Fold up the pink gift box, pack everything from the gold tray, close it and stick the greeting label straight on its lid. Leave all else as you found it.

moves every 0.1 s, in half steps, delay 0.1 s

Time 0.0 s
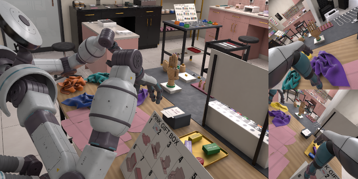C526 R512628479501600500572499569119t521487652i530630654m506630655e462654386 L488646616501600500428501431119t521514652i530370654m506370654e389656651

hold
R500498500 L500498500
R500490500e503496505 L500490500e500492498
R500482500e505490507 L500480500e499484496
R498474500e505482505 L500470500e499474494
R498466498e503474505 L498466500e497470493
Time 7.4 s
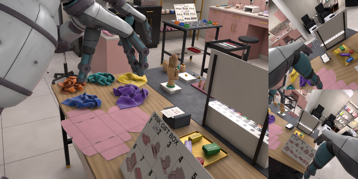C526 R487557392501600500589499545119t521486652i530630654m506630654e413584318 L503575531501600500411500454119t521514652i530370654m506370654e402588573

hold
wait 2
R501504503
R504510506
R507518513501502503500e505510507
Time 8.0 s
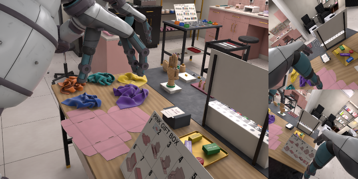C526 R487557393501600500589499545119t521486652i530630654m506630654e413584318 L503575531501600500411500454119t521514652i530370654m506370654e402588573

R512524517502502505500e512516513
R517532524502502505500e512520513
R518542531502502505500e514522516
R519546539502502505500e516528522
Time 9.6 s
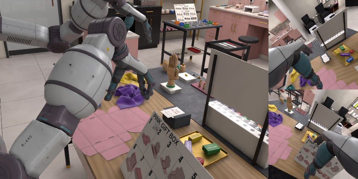C526 R496600447486599501587511548119t521486652i530630654m506630654e435604346 L503575531500600500411500454119t521514652i530370654m506370654e402588573

R484540593496492498500e533508550
R483536588497494496500e530506547
R481532582499494497500e528504543
R479528572499492497500e524500537
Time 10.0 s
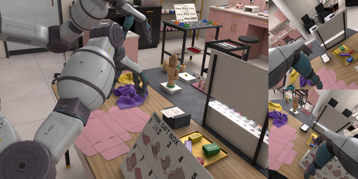C526 R492609467487599497585512552119t521486652i530630654m506630654e442605357 L503575531500600500411500454119t521514652i530370654m506370654e402588573

R481524564497492496500e521498533
R482520554497494496500e519498530
R484516546500496496500e515498523
R486514536499496497500e512498517
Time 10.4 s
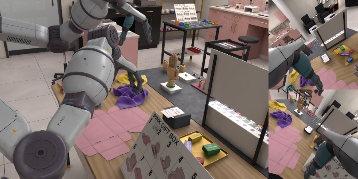C526 R488614480490599494582512556119t521486652i530630654m506630654e448605366 L503575531501600500411500454119t521514652i530370654m506370654e402588573

R492508525e509498513
R495504513501498498500e505498507
R497504505e502500501
hold
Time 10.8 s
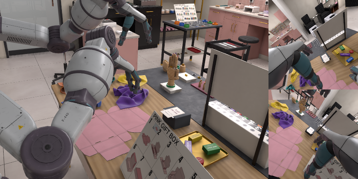C526 R487616485492599494581511557119t521486652i530630654m506630654e450604369 L503576531500600500411500454119t521514652i530370654m506370654e402588573

hold
hold
hold
hold
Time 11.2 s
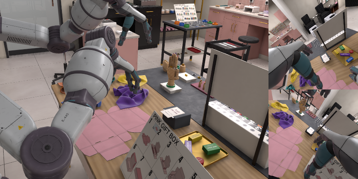C526 R487616485492599494581510557119t521486652i530630654m506630654e450604369 L503575531501600500411500454119t521514652i530370654m506370654e402588573

R505542507499500502500t500502501i500498501m500498500 L495536515499498502500t500498501i500502501m500502500e476496535
R510584512t500505501i500494501m500494500 L490576529498496504500t500495501i500506501m500506500e456494565
R512606517t500509501i500491501m500491500 L487596538498496504500t500491501i500509501m500509500e452518556
R513602518t500510501i500490500m500489500 L487590538496496503500t500490501i500510500m500511500e456538534
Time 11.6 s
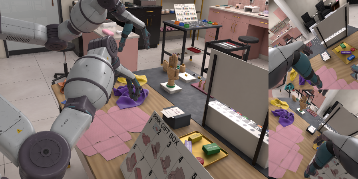C526 R488627486490599493581512557115t522490653i530625655m506627654e448608369 L501586535499600499412499453115t522510653i530375655m506374654e398588579

R512600515500500500500t500511500i500490500m500489500 L486588536496496503500t500489500i500510500m500511500e458546521
R512600513t500511500i500490500m500489500 L487590534497496505500t500489500i500510500m500511500e460548518
R512602513499500502500t500511500i500490500m500489500 L488592532498496504500t500489500i500510500m500511500e461546516
R513602513t500511500i500489500m500489500 L487590534498496504500t500489500i500511500m500511500
